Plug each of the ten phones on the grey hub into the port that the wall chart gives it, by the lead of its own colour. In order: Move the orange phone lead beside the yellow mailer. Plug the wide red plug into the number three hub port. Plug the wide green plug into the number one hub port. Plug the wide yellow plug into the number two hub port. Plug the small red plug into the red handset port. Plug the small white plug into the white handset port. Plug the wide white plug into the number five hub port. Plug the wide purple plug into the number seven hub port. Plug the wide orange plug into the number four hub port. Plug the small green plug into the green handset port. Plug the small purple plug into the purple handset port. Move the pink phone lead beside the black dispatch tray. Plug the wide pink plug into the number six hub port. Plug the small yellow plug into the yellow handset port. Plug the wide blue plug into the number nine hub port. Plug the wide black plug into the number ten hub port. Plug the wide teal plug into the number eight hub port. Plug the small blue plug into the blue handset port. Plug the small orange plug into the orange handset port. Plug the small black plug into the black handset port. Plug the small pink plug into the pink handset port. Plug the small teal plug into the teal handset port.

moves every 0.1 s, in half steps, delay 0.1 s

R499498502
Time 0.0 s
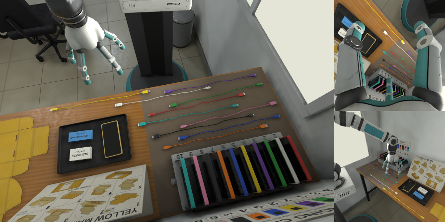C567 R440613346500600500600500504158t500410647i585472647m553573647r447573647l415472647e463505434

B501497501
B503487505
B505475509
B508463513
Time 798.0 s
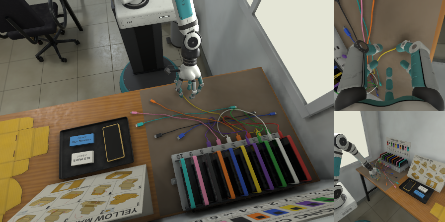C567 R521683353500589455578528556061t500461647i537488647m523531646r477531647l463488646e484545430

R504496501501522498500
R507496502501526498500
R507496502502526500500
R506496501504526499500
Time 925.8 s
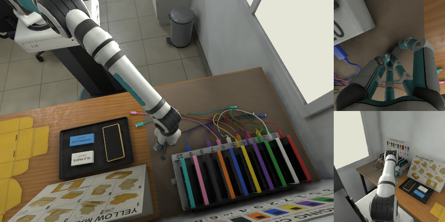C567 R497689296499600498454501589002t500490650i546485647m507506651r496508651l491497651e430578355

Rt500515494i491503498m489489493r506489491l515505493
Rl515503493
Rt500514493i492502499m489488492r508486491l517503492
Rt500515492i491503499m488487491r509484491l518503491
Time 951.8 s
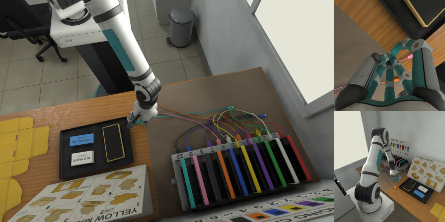C567 R470682317481598492492506599000t500491648i542486646m507501649r497506650l492497651e441539368

hold
hold
hold
hold
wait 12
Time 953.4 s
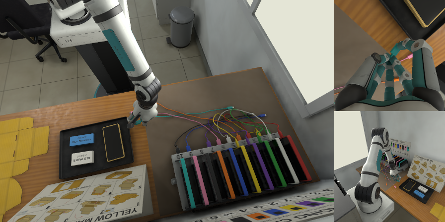C567 R470682317481598492492506599000t500491648i542486646m507501649r497506650l492497651e441539368

hold
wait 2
Rm489493494
hold
hold
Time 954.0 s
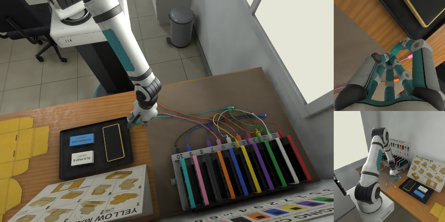C567 R470682317481598492492506599000t500491648i542486646m507501649r497507650l492497651e441539368

R505494503498492500500
R512488505497484503500
R522482507495474503500
R531478509495468505500
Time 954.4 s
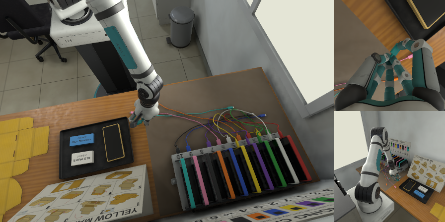C567 R472680317481597489483508598000t500491648i542486646m507501649r497507650l492497651e442538370

R536480505495466505500
R540484503493464506500
R539486501493464506500
R541488500494464508500
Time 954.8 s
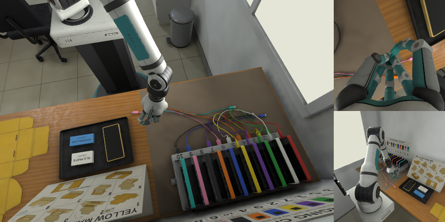C567 R481677318481596479457511590000t500491648i542486646m507501649r497507650l492497651e445537374

R543492498494464508500
R542494496494466508500
R542496494494466508500t500510495i492504498m488492493r509486492l517506491
R544498493492466508500t500509495i493503498m489493494r508487493l516506492
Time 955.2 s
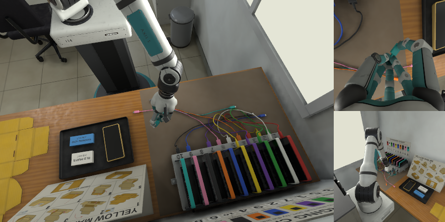C567 R492675316482593469432511572000t500491648i542486646m507501649r497507650l492497651e451540377

R544504493492466510500t500510495
R546508493492464510500t500509495
R545510491492466510500t500510495
R543512491492466510500t500511494i491504497m488491492r509485491l518506490
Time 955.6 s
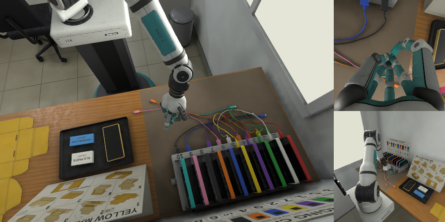C567 R501677314483590460416508554000t500491648i542486646m507501650r497507651l492497651e455543378

R543514489493466512500t500510495i492503498m489492493r508486492l516506492
R543516489493466512500t500511494i491504497m488491492r509485491l518506490
R543520489493468512500i490504498m487490492r510484491l519507490
R542520488491468513500t500512493i489504497m487490491l520507489
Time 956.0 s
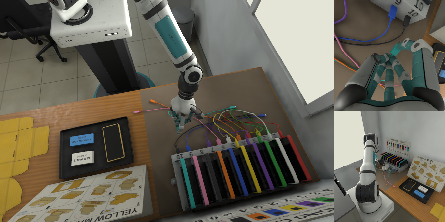C567 R512681311486586451404501528000t500491648i542486646m506501649r497506650l492497651e462552378

R543520483489468513500r510484490
R542518479489468513500m487490491
R537518474490472511500r510483490
R532518471490476509500
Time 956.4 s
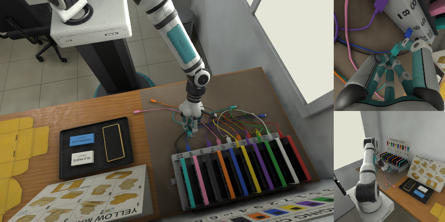C567 R521685306490581443401493508000t500492647i541486646m506501649r498507651l492498651e467558378

R527516469491486504500
R521512470494494499500
R510504481498498499500t500510495i492503498m488491493r509485491l518505491
Rt500509495i494503498m489493494r507486492l516505492
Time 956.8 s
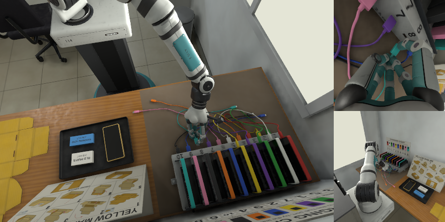C567 R527689300492578438401490499000t500491647i541486646m506501649r497507651l492498651e470566376

Ri492503498m488492493r508485492l517505491
Ri493503498m489493494r507486493l515505492
Rt500510495
hold
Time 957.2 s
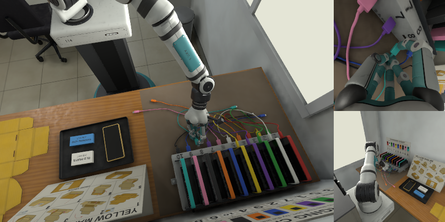C567 R527689299493578438400490499000t500490648i542486647m507500649r498507650l492497651e470567375

hold
R499500494499498494500
R501502489499496488500
R501502487498496484500i492503498l516505492
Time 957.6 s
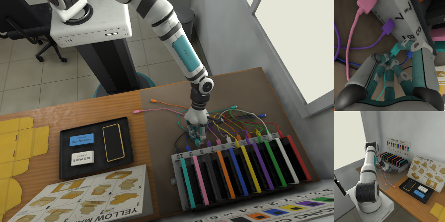C567 R527689298497578438400494498000t500491648i542486647m507500649r498507651l492498651e469566375

R499504488498496484500t500511494i491504497m488492493r508485491l517506491
R500504490t500512493i490504497m487490492r509483490l519506490
R500504492i489504497m486490491
R501502494
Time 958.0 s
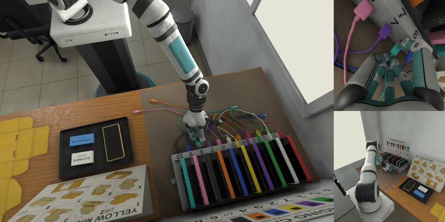C567 R528689296503578437400501496000t500491648i542486646m506500649r499508651l494499650e468565373

R498502492
R498502492
R498502492
R498502492
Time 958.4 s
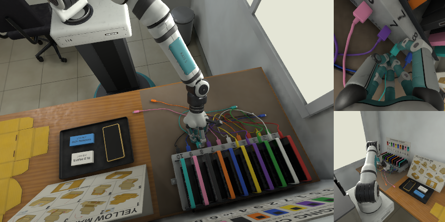C567 R528689295503578437400501496000t500491647i541486646m506500649r499509651l494499650e468566373

Ri490504497
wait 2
R496502499
R495502503
hold
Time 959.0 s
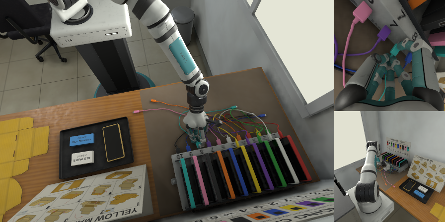C567 R528689295504577437400501496000t500491647i541486646m506500649r499509651l494499650e467566373

R492504500
R493504498
R495504495
R494504493
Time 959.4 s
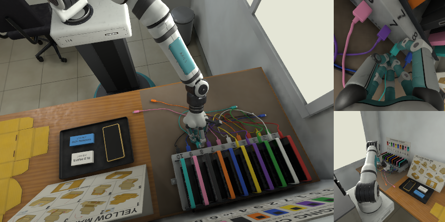C567 R528689295504577437400501496000t500491648i541485646m506500649r499509651l494499650e467566373

R496504491r508481490
hold
hold
hold
hold
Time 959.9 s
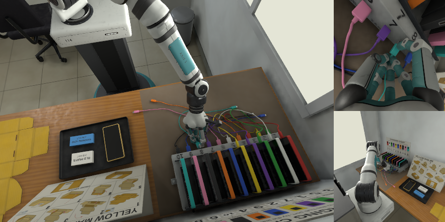C567 R528689295504577437400501496000t500491647i540485646m506500649r499509651l494499650e467566373

hold
R496504499
R493504506
R492504510
R493502512
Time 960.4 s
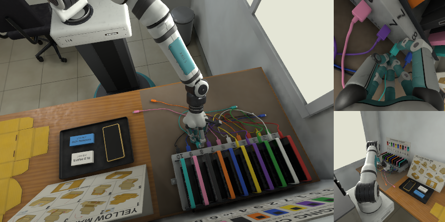C567 R528689295504577437400502496000t500491648i541485646m506500649r499509650l494499650e467565373

R495502512m487491492
hold
hold
hold
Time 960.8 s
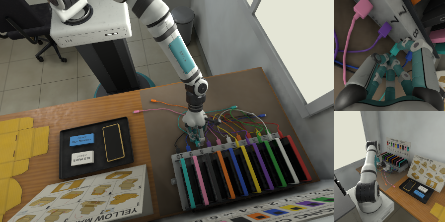C567 R527689297503577437400501496000t500491648i541485646m506499649r500509650l495500650e467565373

R497502503
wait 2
R497504503
R496504501
R495504497
R497504495
R498504492
R498504490
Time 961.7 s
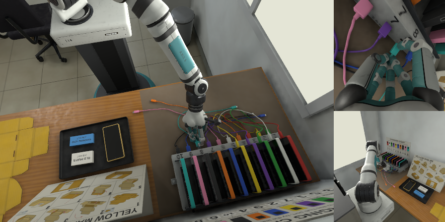C567 R527689296503577437400501496000t500491648i541485646m506499649r500509650l495500650e467565373

R498504490
R498506492
hold
hold
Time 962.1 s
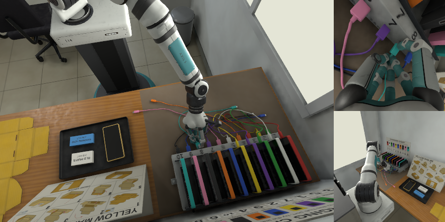C567 R528689295503578437400501496000t500491648i541486646m506499649r500509650l495500650e467566373

hold
R497504497495504495500t500515491i485506495m484487488r511477486l522506487
R497502497491506488500t500516491i484506495m483486487r511476485l524506486
R498502499488506486500r511475485
